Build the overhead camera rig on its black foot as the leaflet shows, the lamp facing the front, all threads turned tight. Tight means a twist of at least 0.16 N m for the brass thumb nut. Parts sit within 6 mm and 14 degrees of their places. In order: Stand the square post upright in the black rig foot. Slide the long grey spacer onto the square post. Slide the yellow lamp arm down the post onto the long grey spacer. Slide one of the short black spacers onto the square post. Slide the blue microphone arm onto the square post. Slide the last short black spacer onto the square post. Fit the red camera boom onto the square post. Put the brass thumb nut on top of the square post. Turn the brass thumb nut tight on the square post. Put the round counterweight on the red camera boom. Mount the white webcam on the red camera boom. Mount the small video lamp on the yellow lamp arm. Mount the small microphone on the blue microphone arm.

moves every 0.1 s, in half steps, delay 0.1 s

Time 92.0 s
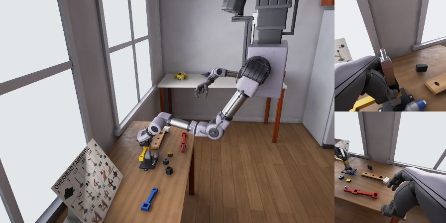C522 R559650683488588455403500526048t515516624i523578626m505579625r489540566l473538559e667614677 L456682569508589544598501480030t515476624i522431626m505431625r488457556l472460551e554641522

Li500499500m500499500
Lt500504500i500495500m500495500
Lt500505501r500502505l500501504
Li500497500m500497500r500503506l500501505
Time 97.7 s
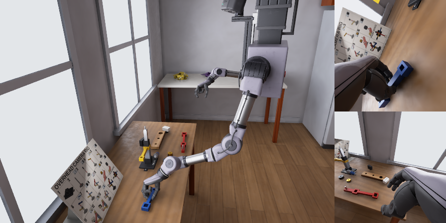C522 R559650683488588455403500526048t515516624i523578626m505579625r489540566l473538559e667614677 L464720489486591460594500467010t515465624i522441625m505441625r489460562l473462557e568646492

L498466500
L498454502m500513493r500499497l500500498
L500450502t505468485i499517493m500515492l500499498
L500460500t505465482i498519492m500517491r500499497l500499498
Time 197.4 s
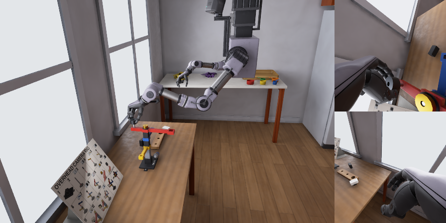C522 R527650764499588453400500503048t515516624i523578626m505579625r489540566l473538559e633614783 L439647575472592472573501431032t515475624i523429626m505429625r488457555l472460551e545626578

L500504500
L500506500
L500508500
L500508500
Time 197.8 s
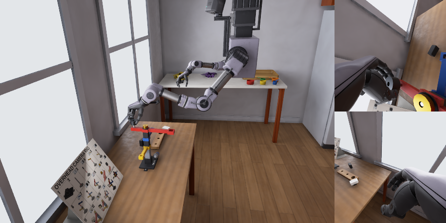C522 R527650764499588453400500503048t515516624i523578626m505579625r489540566l473538559e633614783 L439649575472592472573501431032t515475624i523429626m505429625r488457555l472460551e545626578

L500510500
L498510499
L498510499
L499508502
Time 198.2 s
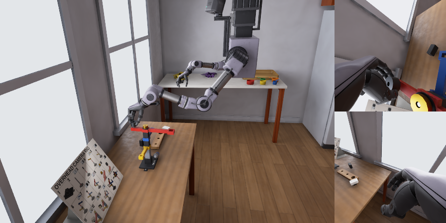C522 R527650764499588453400500503048t515516624i523578626m505579625r489540566l473538559e633614783 L439651575472592472573501431032t515475624i523429626m505429625r488457555l472460551e545627578

L499510502
L500512500
L500510500
L500510500
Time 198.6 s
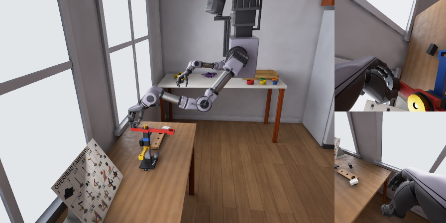C522 R526650764499588453400500503048t515516624i523578626m505579625r489540566l473538559e633614783 L439653575472592472573501431032t515475624i523429626m505429625r488457555l472460551e546627579

L500506500
hold
L500500500
hold
hold
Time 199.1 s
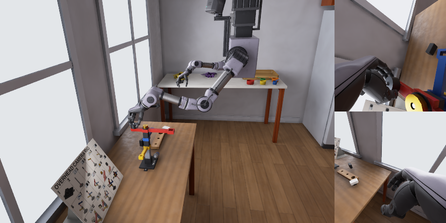C522 R526650764499588453400500503048t515516624i523578626m505579625r489540566l473538559e633614783 L439655575472592472573501431032t515475624i523429626m505429625r488457555l472460551e546627579

Lt501481495i499511497m500510497
L500500500t500488497i500507498m500507498
Lt500497500i500502500m500502500
Lt501500500i500499500m500499500
Lt501500500
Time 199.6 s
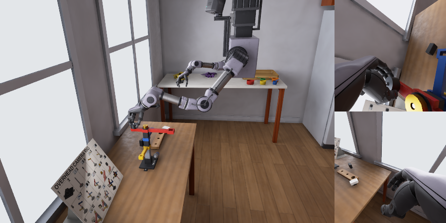C522 R526650764499588453400500503048t515516624i523578626m505579625r489540566l473538559e633614783 L439655575472592472573501431033t514476624i523429625m505428626r488457555l472460551e546627579

Lt501500500i500499500m500499500
Lt500501500i500499500m500499500
Lt500504500i500496500m500496500
Lt500507500i501495500m500494500r500502504l500501503
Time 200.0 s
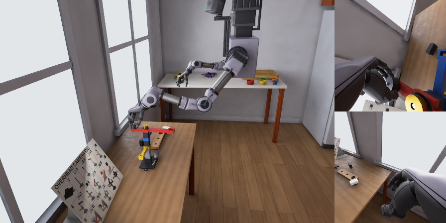C522 R526650764499588453400500503048t515516624i523578626m505579625r489540566l473538559e633614783 L439655575472592472573501431036t515478624i523427626m505426626r488457555l472460551e546627579

Lt500505500i500496500m500496499r500503506l501502505
Li500499500m500499500r500502507l501502506
L500498500t500501500i500499500m500501500r500501506l500501505
L503490504t500504500i500496500m500497500r500500504l500500504
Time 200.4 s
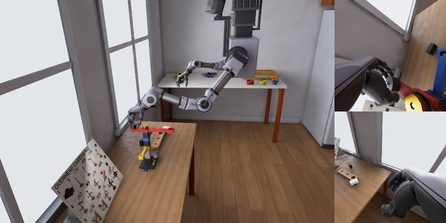C522 R526650764499588453400500503048t515516624i523578626m505579625r489540566l473538559e633614783 L439655575472592472573501431046t515483624i523423626m505421625r489460561l473462555e546627579

L507482508t500506500i500495500m500496500r500500503
L515472516503498499500t500505500
L522472528506496496500t500501500i500499500m500500499
L532484544512494493500t500503500i500497500m500497500
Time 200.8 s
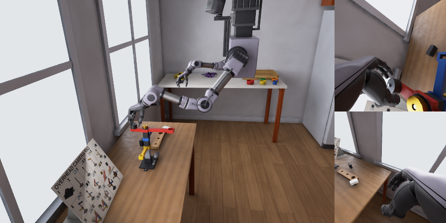C522 R526650764499588453400500503048t515516624i523578626m505579625r489540566l473538559e633614783 L440651577472592472573502432055t515488624i524418626m505418626r489460566l473462559e547628579

L541504557517490488500t500506500i501494500m500494500
L549526570524488482500t500509500i501491500m500490500
L551544575528486482500t500509500i501492500m500491500
L553556576528486482500
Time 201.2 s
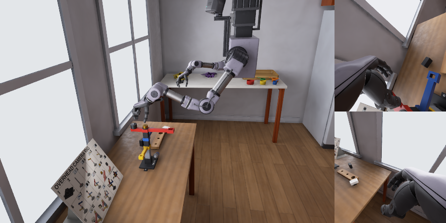C522 R527650764499588453400500503048t515516624i523578626m505579625r489540566l473538559e633614783 L449651588481596481577503437066t515493625i524413626m505413625r489460566l473462559e551632582

L554562577528486482500
L551564575528486482500
L548566571526486483500
L547570569526486483500
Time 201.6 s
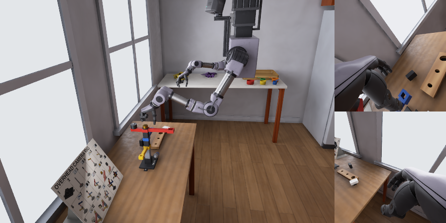C522 R526650764499588453400500503048t515516624i523578626m505579625r489540566l473538559e633614783 L460664604494600500584505446077t515499625i525408626m505407625r489460566l473462559e559640588

L546574566526488483500
L547578564526488483500
L547580564525488485500
L543580563524488487500
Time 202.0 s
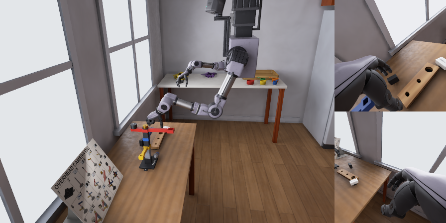C522 R526650764499588453400500503048t515516624i523578626m505579625r489540566l473538559e633614783 L470679619505598518589504455077t515499625i525408626m505407625r489460566l473462559e568645595

L542580560522488486500
L539576554519490487500
L532566544516492490500
L522548533512494493500
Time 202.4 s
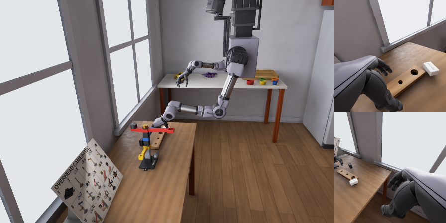C522 R527650764499588453400500503048t515516624i523578626m505579625r489540566l473538559e633614783 L479695632512593534593501463077t515499625i525408626m505407625r489460566l473462559e576648602

L515530520509494495500
L506514510
hold
hold
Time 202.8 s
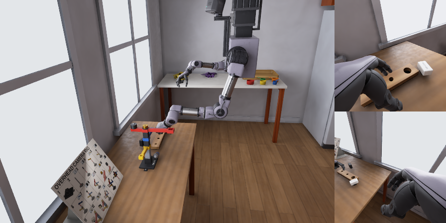C522 R526650764499588453400500503048t515516624i523578626m505579625r489540566l473538559e633614783 L483702637514590540594500466077t515499625i525408626m505407625r489460566l473462559e578649604

hold
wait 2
B500500493
B500500478
B501500460
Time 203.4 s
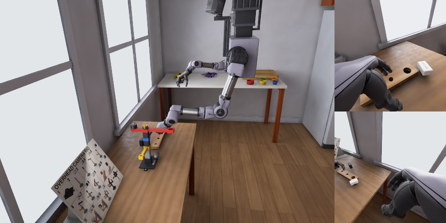C522 R527650765499588453400500503048t515516624i523578626m505579625r489540566l473538559e634614783 L482702638514591540594500466077t515499625i525408626m505407625r489460566l473462559e578649605

B501500445
B501500437
B500500437
B501500448
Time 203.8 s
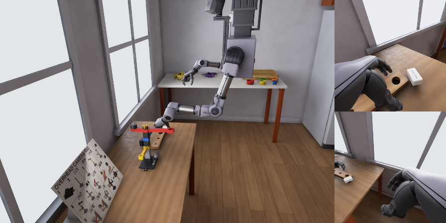C522 R543650777492588454401500517048t515516624i523578626m505579625r489540566l473538559e651614780 L481702658520591538588500453077t515499625i525408626m505407625r489460566l473462559e571649611

B501500464
hold
hold
hold
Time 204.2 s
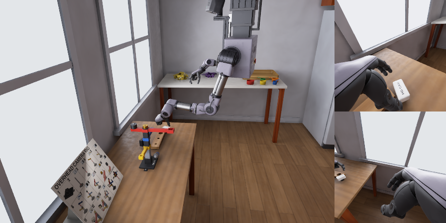C522 R557650785487588455404500528048t515516624i523578626m505579625r489540566l473538559e665614776 L482702674524591535582500443077t515499625i525408626m505407625r489460566l473462559e566649617

hold
hold
hold
hold
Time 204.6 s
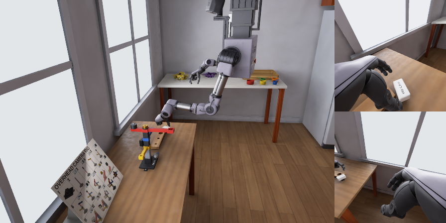C522 R556650785487588455404500527048t515516624i523578626m505579625r489540566l473538559e664614776 L482702673524591535583500444077t515499625i525408626m505407625r489460566l473462559e566649617

L503508505
L506518509
L511534518
L512544521
L512546521
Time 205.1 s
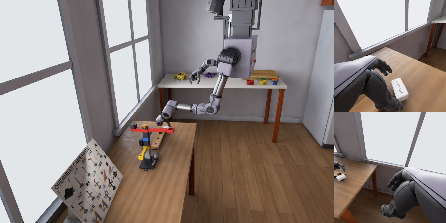C522 R556650785487588455404500528048t515516624i523578626m505579625r489540566l473538559e664614776 L483705675524590535583500444077t515499625i525408626m505407625r489460566l473462559e567649619

L513542519t500499500m500502500
L508530512t501497500i500501500
L505516505t501482500i499508500m500509499r500500498l500500499
L502506502t500498500i500502500m500502500r500501500l500501500
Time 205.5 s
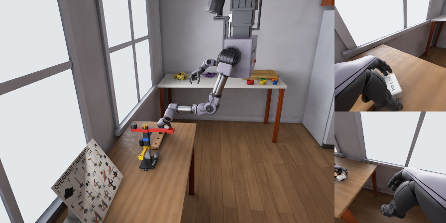C522 R556650785487588455404500528048t515516624i523578626m505579625r489540566l473538559e664614776 L485714678524590535583500444076t515498624i525408626m505408625r489460566l473462559e567648622

Lt500489500i500505500m500506500l500500499
Lt500508500i500497500m500497501r500500501l500500501
Lt500501500i500500499m500502500
Lt500499500i500503500m500504500
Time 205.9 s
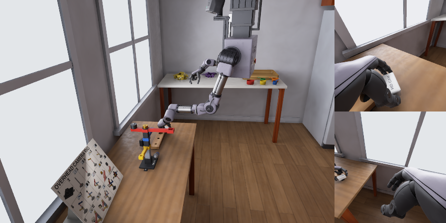C522 R556650785487588455404500528048t515516624i523578626m505579625r489540566l473538559e664614776 L486715679524591535583500444061t515489625i524413626m505414625r489460566l473462559e567648623

Lt500493500i499508500m500507500
Lt500492499i499506500m500505500
Lt500497500i500504500m500505500
Lt500496499i500503500m500504499
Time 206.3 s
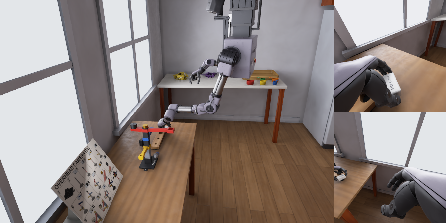C522 R556650785487588455404500528048t515516624i523578626m505579625r489540566l473538559e664614776 L486714679524591535583500444056t515488625i524417626m505418626r489460566l473462560e567648623

Lt501478496i499512499m500512497r500500498l500500498
Lt503461490i499519497m500519495r500500497
Lt504456487i498522496m500521494l500500497
L500496500t505455485i498524495m500525493r500500497
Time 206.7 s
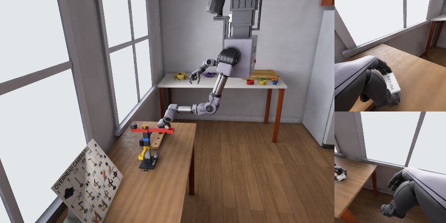C522 R556650785487588455404500528048t515516624i523578626m505579625r489540566l473538559e664614776 L486715679524591535583500444053t515487624i524419625m505419625r489460564l473462558e567648623

L500492500t505457486m500524493r500500497l500500498
L500480500t505462489i498521496m500521494l500500498
L500468500t504468492i499517497m500518495r500500497l500500498
L498454500t503476495i499513498m500514497l500500498
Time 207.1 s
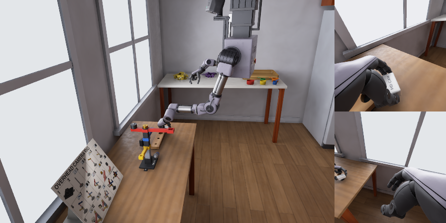C522 R556650785487588455404500528048t515516624i523578626m505579625r489540566l473538559e664614776 L486713679524591535583500444052t514486624i524420625m505419625r489460561l473462556e567648622

L500452500t502482497i499510499m500511498r500499497l500499498
L500460500t502487499i499507500m500508499l500499498
L500474500t502489499i500506500m500507499r500499498l500499498
L500486500t502486499m500508499r500499499l500499498
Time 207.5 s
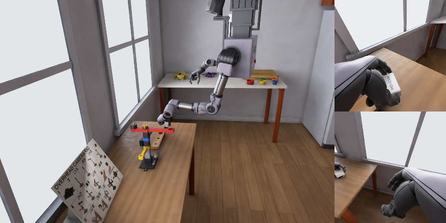C522 R556650785487588455404500527048t515516624i523578626m505579625r489540566l473538559e664614776 L486704679524591535583500444053t515488624i524420625m505420625r488459557l473462553e570649622

Lt502478497i499510499m500511498r500498499
Lt502467493i499515497m500516496r500499500
Lt503462491i499518497m500518495l500499500
hold
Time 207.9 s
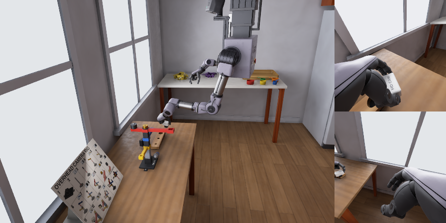C522 R556650785487588455404500528048t515516624i523578626m505579625r489540566l473538559e664614776 L486702679524591535583500444053t515488624i523420626m505420626r488457556l472461551e570649622

Lt504465491r500500499
L499496494500504500500t503468492i499516497m500517495
L499490482500506500500t503471494i499514498m500515496l500500499
L501480464500510500500t503474495i499513498m500514496
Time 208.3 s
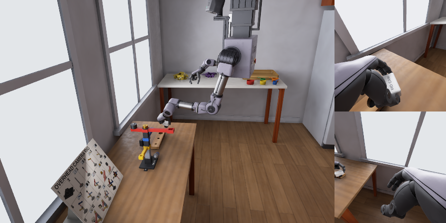C522 R556650785487588455404500528048t515516624i523578626m505579625r489540566l473538559e664614776 L486702678524590535582500443052t515487624i523420625m505420626r488457556l472460551e570649621

L505470442500516500500t503477496i499511498m500512497
L504458423500524498500t502479497i499510499m500511498
L503450411500528498500t501481497i499509499m500510498
L504446405500528498500t501480497
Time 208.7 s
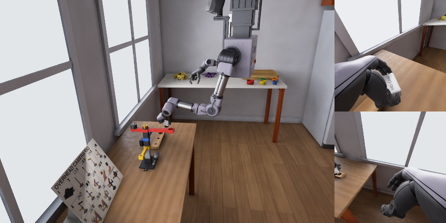C522 R556650785487588455404500527048t515516624i523578626m505579625r489540566l473538559e664614776 L487696668528591532576500435053t516488624i523420625m505420625r488457555l472460550e568649611

L506444405500528498500t501477496i499511499m500512497
L506444407502528498500t502472494i499514498m500514496
L506444407502530498500t502469494i499515498m500516496
L506444405500528498500
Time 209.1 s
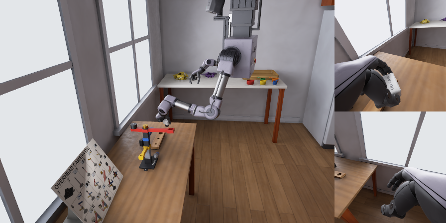C522 R556650785487588455404500528048t515516624i523578626m505579625r489540566l473538559e664614776 L488685648534590526561500421053t515487624i523420625m505420626r488457555l472460550e561645588

L506442403500528498500
L506444405500528498500t503470494m500515496
L506446407500530498500t503472494i499513498m500514496
L504444407500530498500t503474495
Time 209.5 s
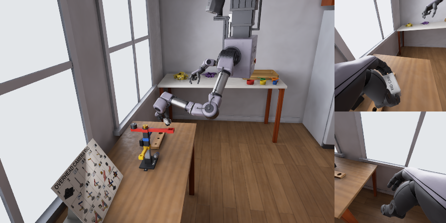C522 R556650785487588455404500527048t515516624i523578626m505579625r489540566l473538559e664614776 L489675631538590520546500411052t515487624i523420625m505420625r488457555l472460550e555632566

L504446407502528498500i499512499m500513497
L506446403502528498500t503475496
L508450406500528498500
L508450406500528498500
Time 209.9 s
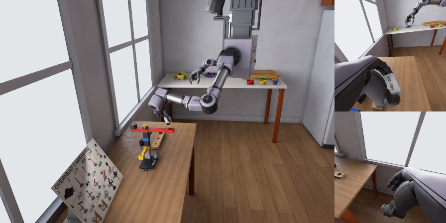C522 R556650785487588455404500528048t515516624i523578626m505579625r489540566l473538559e664614776 L491662609542590511524501403053t515488624i523420626m505420625r488457555l472460550e549615551

L507450401500530498500
L507454401500530498500
L507456401500530498500
L507460401498530498500t502473495i499512498
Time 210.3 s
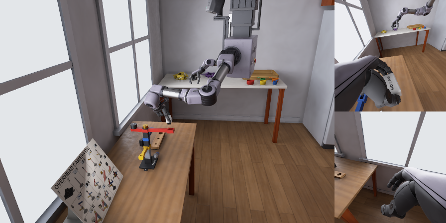C522 R556650785487588455404500528048t515516624i523578626m505579625r489540566l473538559e664614776 L493652589544590503504501400053t515488624i523420626m505421625r488457555l472460550e546600543

L509466402498530498500
L508476414500526498500
L508488428500522500500
L505500452498516500500t502472494i499513498m500514496
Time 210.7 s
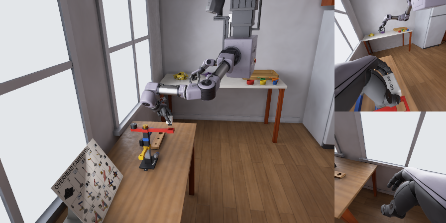C522 R556650785487588455404500528048t515516624i523578626m505579625r489540566l473538559e664614776 L494646571545589495486501401053t515488624i523420625m505420625r488457555l472460550e544592540

L503508476
L500508492
L500504498t502473495
L500502500500502500500
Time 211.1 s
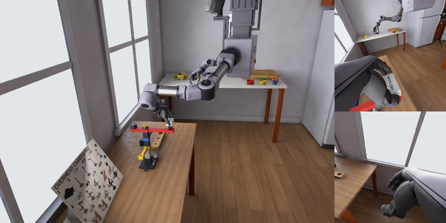C522 R556650785487588455404500528048t515516624i523578626m505579625r489540566l473538559e664614776 L495646562544589491477501403052t515488624i523420625m505421625r488457555l472460550e544593541

hold
Lt502475496i499512499m500513497
hold
Lt501476496i499511498m500512497
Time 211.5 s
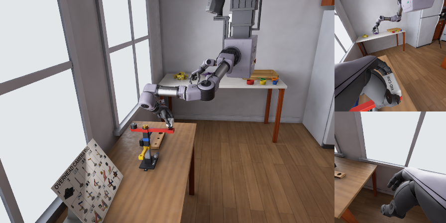C522 R556650785487588455404500528048t515516624i523578626m505579625r489540566l473538559e664614776 L495646562544589490476501403053t515488624i523420625m505421625r488457555l472460550e544594542

hold
L502504498498500498500
L502508498t503473496i499512499m500513497
L502510500t503471495m500514497
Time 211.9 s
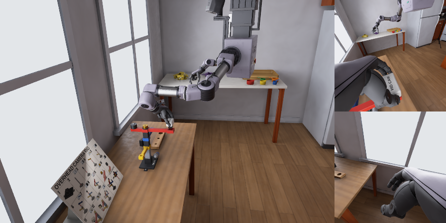C522 R556650785487588455404500528048t515516624i523578626m505579625r489540566l473538559e664614776 L495646562544589490476501403053t514488624i523420625m505421625r488457555l472460550e544594542

L500510500i499513498
L500510500t503471494
L500510500t503472495m500515496
L500510498
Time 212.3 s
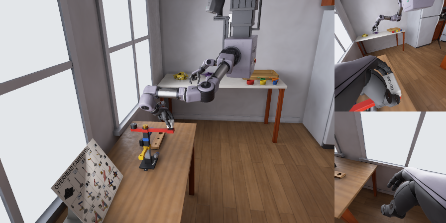C522 R556650785487588455404500528048t515516624i523578626m505579625r489540566l473538559e664614776 L495649562545589490476501403052t515487624i523420625m505420626r488457555l472460550e544596543

L498510498500502500500
L498510498
L498510498500502500500
L501510496500504500500
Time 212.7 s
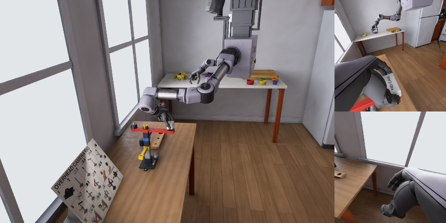C522 R556650785487588455404500528048t515516624i523578626m505579625r489540566l473538559e664614776 L495651562545589489476501403052t515488625i523420625m505421625r488457555l472460550e543598544

L501508496
L500510498
L500508498
hold
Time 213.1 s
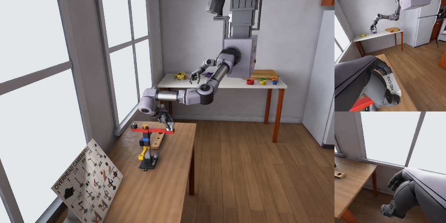C522 R556650785487588455404500528048t515516624i523578626m505579625r489540566l473538559e664614776 L495653561545589489474501403052t515488625i523420625m505421625r488457555l472460550e543600545

hold
hold
Lt501485499i500507500m500507499
Lt499500500i500501500m500501500
Lt500501500i500499500m500499500
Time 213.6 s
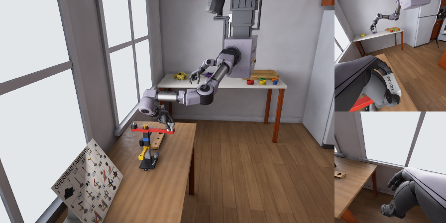C522 R556650785487588455404500528048t515516624i523578626m505579625r489540566l473538559e664614776 L495653561545589489474501403053t515488625i523420625m505421625r488457555l472460550e543601545

hold
Lt501500500i500499500m500499500
Li500499500m500499500
Lt500504500i500495500m500495500r500500501
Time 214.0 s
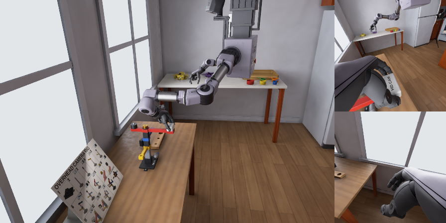C522 R556650785487588455404500528048t515516624i523578626m505579625r489540566l473538559e664614776 L495653561545589489474501403057t515490625i524419625m505419626r488457555l472460550e543601545

Lr500502505l500501504
Lt500502500r500501505l501502506
Li500499500r500501505l501502506
L500496500500500502500t500503500i500496500m500496500r500501506l500501505
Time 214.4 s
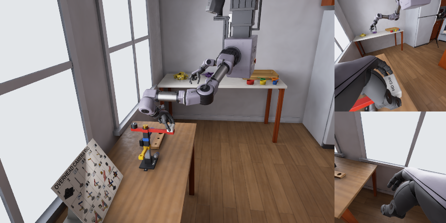C522 R556650785487588455404500528048t515516624i523578626m505579625r489540566l473538559e664614776 L495653561545589489474501403065t515494625i524414625m505414626r488459559l473461554e543601545

L498486500501500506500t500504500i501495500m500495500
L496474501502500511500m500495500r500501504l500500502
L495462505501498515500
L493458517499492516500
